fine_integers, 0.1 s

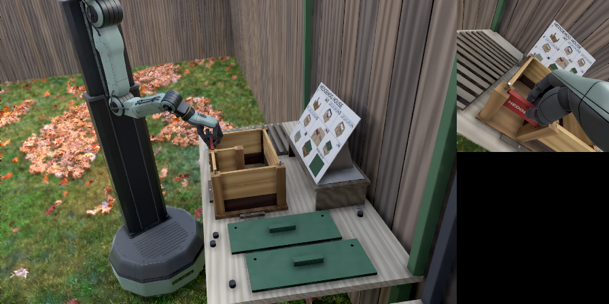R 421 218 185, 5 6 -100, 50 86 7, 7, tips 19 43 149, 31 70 150, 8 70 150, -13 52 67. Base. Camera 1602 -486 897, -72 48 -49, 60 80 -9
42071,21806,18537,8071,30002,1024,746,1942,4305,14853,3083,6962,14995,784,6959,15002,-1331,5192,6708,0,0,0

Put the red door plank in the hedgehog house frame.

42018,21725,17961,8078,29985,1042,797,1942,4318,14823,3107,7026,14964,777,7025,14958,-1328,5195,6700,-2,-1,1
